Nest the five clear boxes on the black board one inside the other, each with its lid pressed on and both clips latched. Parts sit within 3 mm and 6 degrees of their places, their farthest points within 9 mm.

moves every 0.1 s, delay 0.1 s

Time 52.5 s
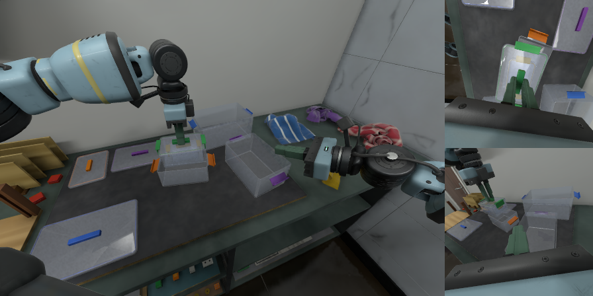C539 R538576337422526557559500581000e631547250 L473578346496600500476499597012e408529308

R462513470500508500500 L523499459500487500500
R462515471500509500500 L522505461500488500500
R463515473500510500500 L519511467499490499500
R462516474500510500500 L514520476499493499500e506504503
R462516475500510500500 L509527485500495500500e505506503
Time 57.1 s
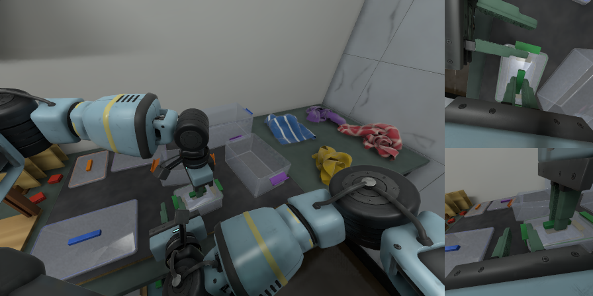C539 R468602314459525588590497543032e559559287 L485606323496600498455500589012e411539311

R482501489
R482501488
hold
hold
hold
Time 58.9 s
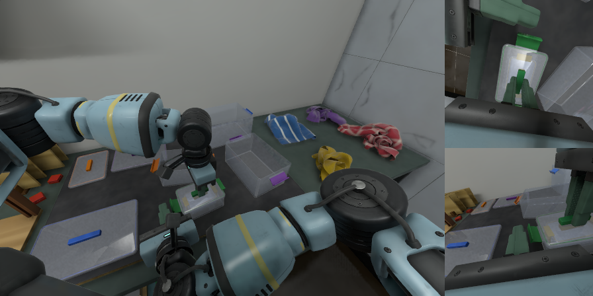C539 R463604312455526586589500547000e556561286 L486606323496600498454500589012e413539312

R502513501e502513498
R501504501
hold
hold
R502497501
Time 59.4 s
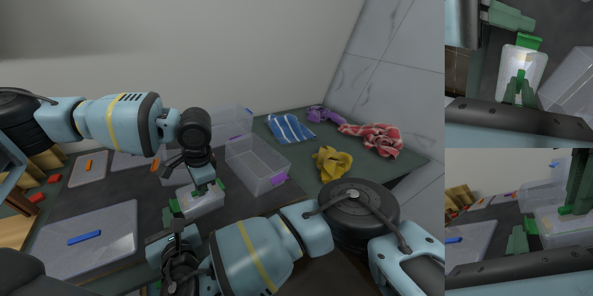C539 R464609312455526585588500547000e556565285 L486605323496600498454500589012e413539311

R504494502
R507491504
R509490505
R514492508
R519495510
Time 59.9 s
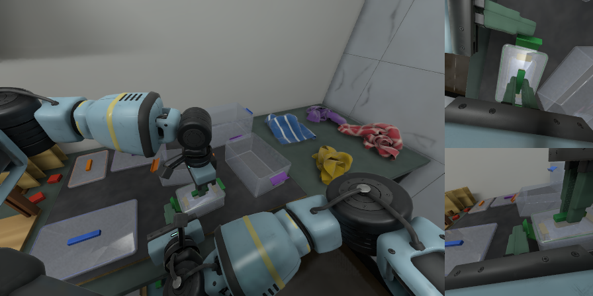C539 R466605313455526585588500547000e560562286 L486606323496600498453500588012e413539311

R518497510500501500500
R518496512
R516496511
hold
hold
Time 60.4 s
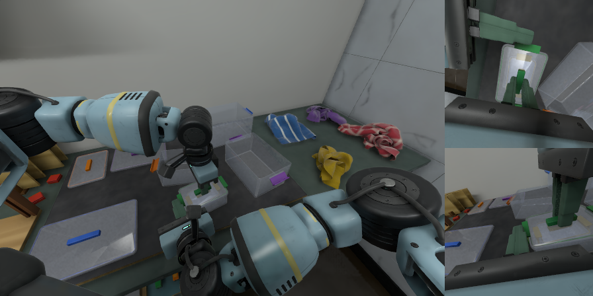C539 R471603315452527584587501549000e566560286 L488605324499600499452500588012e413539311

hold
R509498508
R507498507
R504500505
R501501503
R498503499
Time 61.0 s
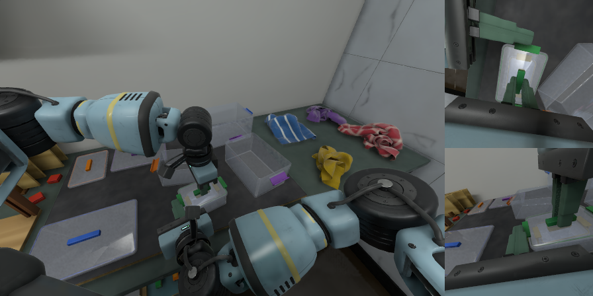C539 R470604315453526584588501548000e565561286 L488605324498600499453500588012e413539311

R495504495
R495502488
R497497482e491499500
R505491477
R513486474 L498503500
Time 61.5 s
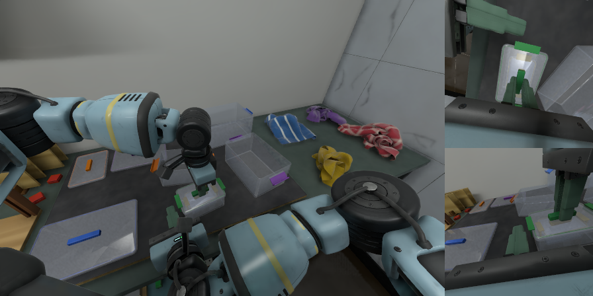C539 R468603309455526586589500546000e561562286 L486606323497600499454500589012e413539311

R522483478 L499498500
R529482484 L499490500
R535483491500498500500 L500475500
R539484498500494500500 L500464500
R540485504500490500500 L499459503500501500500e499478495
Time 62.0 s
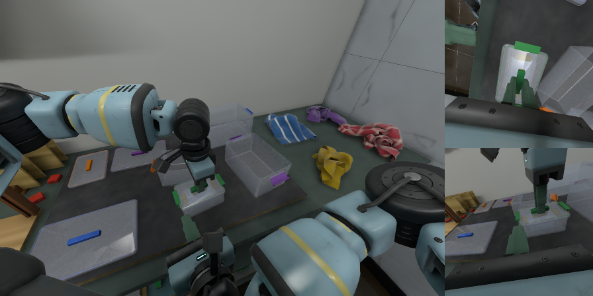C539 R484594299453526584587500549000e572557286 L486598323497600499454500589012e412537311

R538486508500487500500 L496459508500502500500
R536487509500485500500e567466471 L490466517500505500500
R535487510500483500500e566468462 L485477526500508500500
R534487510500482500500e560476456 L480488535500511500500
R535488510500481500500e555489451 L477496541500513500500
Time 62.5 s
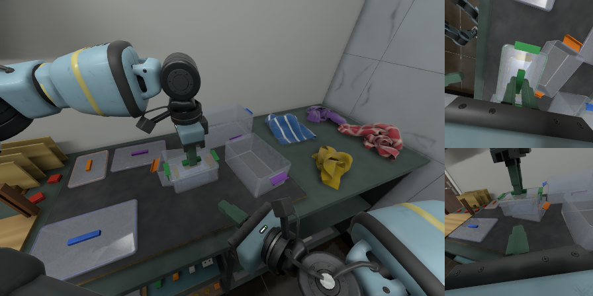C539 R504586304432526569571500570000e607539273 L481581332497600499462500593012e410528308

R535488509500481500500e549501450 L477500542500513500500
R534488508500482500500 L479502538501512501500
R533490507499483500500 L483505529501509501500
R534490507499483500500 L488505521500507500500
R536490508500483499500 L493505513500504500500
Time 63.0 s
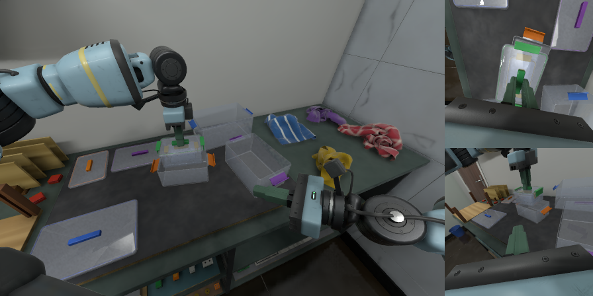C539 R523580309413526542544500590000e632543248 L469582352497600499483500598012e408531308

R537490508500482499500 L497505506501502500500
R533489506500483501500 L499503502
R529489505500485501500 L500501500500500500500
R521491504500488500500
R514494503500492500500e498497506
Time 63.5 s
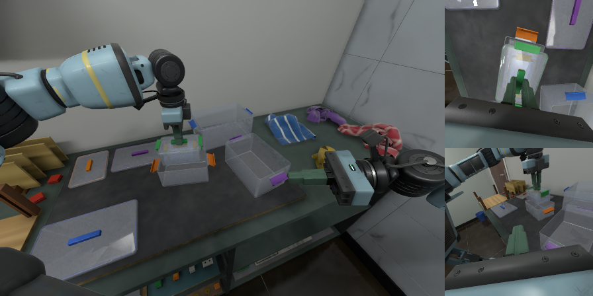C539 R542574314405527515516500599000e636556240 L468584355497600500486500599012e408533309

R507497501500496500500e499497504
Re500499501 L500499500
hold
hold
hold
hold
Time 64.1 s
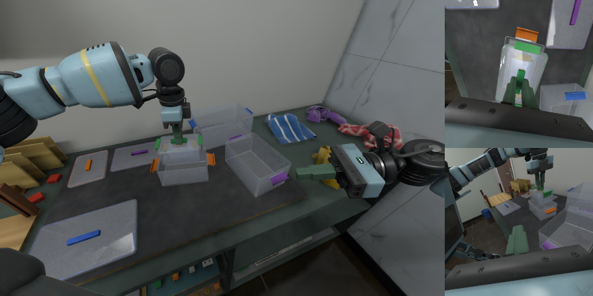C539 R544572314404527510510500599000e636555241 L468583354497600500486500599012e408533308

hold
R500501499
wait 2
L500504500
L500509500
L500519500e500505501
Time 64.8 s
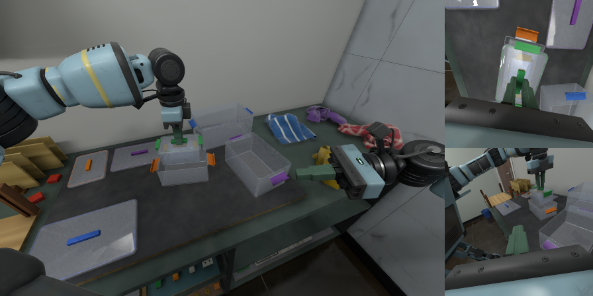C539 R544572313404527510510500599000e636555241 L468584354497600500486500599012e408533308

L500527500
L500533500
L500534500
L500526500
L500516500
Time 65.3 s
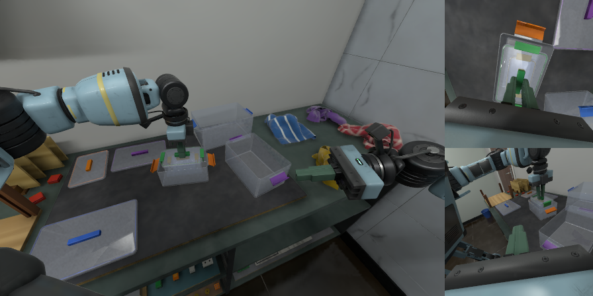C539 R544573314404527510510500599000e636555241 L468599354497600499486500599012e407540309

L500510500
L500506500
hold
hold
L500500500500500500520
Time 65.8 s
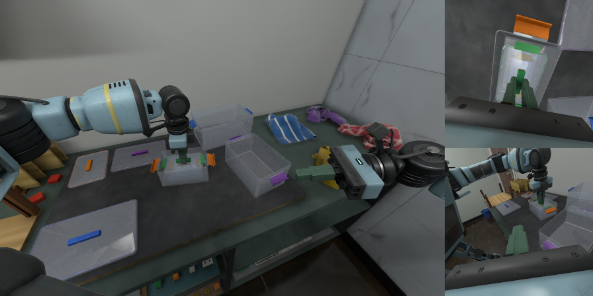C539 R544573314404527510510500599000e636555241 L468605354496600500486500599012e407542310

hold
hold
hold
hold
L500499500
L500497500
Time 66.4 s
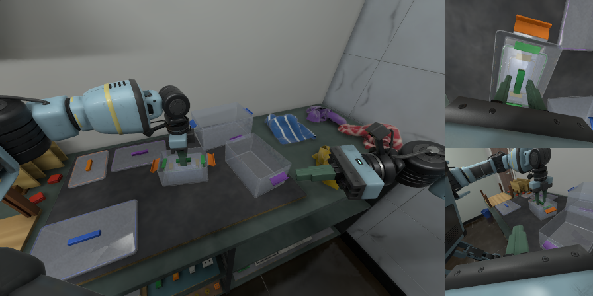C539 R544573314404527510510500599000e636555241 L468605354496600500486500599032e407542310

L498491500
L494485501500502500500e495490497
L486482501500505500500
L478484501499509500500
L468489502499513500500
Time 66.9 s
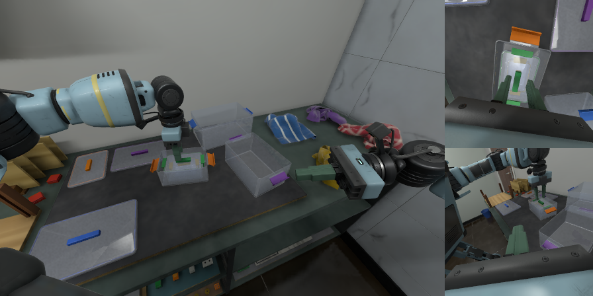C539 R544572313404527510510500599000e636555241 L464598355497600500491500600032e405539308

L460495503500516500500
L456499504500517499500
L454501504500518499500e473500483
L453504504500518500500
L454506504500518500500
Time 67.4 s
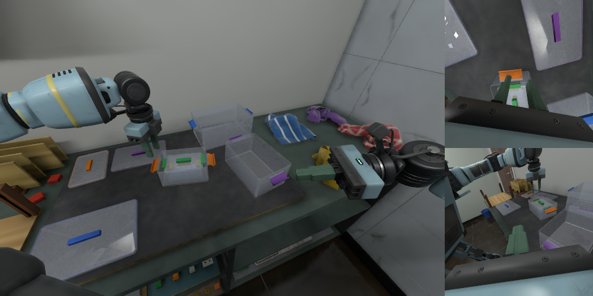C539 R544573314404527510510500599000e636555241 L441597356498600500523501597032e391540300

L453509503499518500500
L453509503500518500500
L454510503500519500500
L454510504500519500500
L453510504500518500500
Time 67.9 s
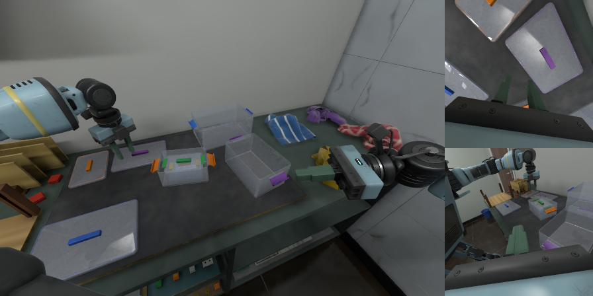C539 R544573314404527510510500599000e636555242 L415602358498600500555501584032e380543291

L453510504500518499500e489502489
L454510504500519499500e491501490
L454510503500519500500e493503492
L455510503500518500500
L458511503500516500500
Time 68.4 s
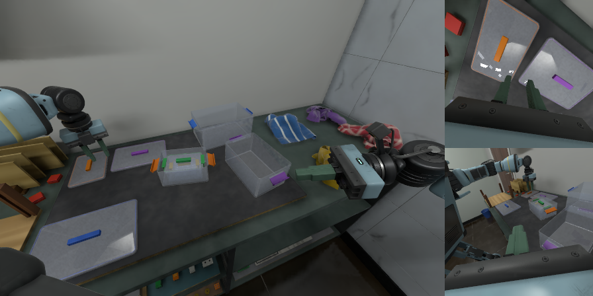C539 R544572314404527510510500599000e636555241 L388607359499600499580501560032e374545285

L466511503500514500500
L475509502500511500500
L485507501501506500500
L493505501501503501500
L497502501
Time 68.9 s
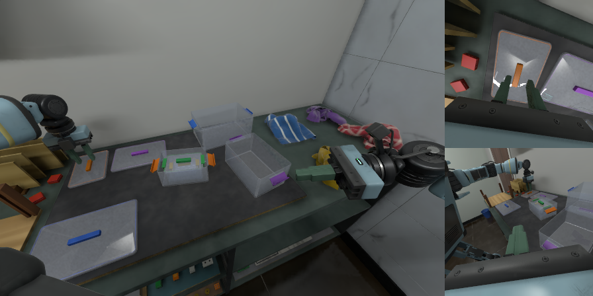C539 R544573314404527510510500599000e636555241 L374612360499600499590501543032e373548284

hold
hold
hold
L500504499
L500508499
L500511499499500500500
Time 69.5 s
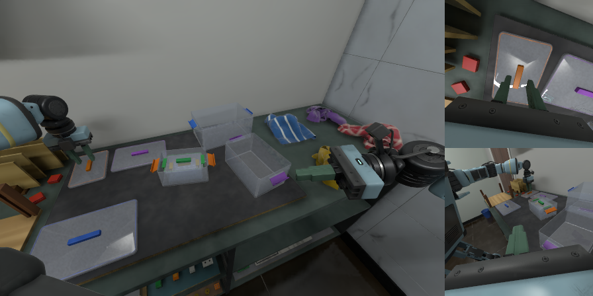C539 R544573314404527510510500599000e636555241 L373613360499600499591502542032e373548284

L500511499
L500510499
L499507500
L500504500
L500501500
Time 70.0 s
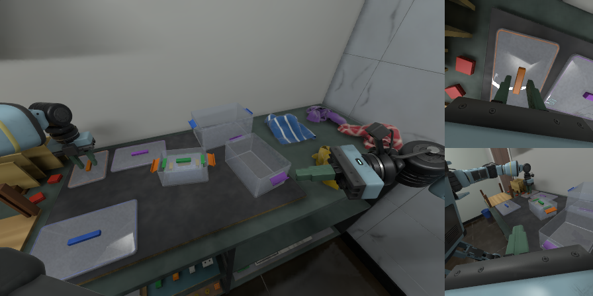C539 R544573314404527510510500599000e636555241 L373618360499600498591502542032e374550284

hold
L500500500500500500468
L500500500
hold
hold
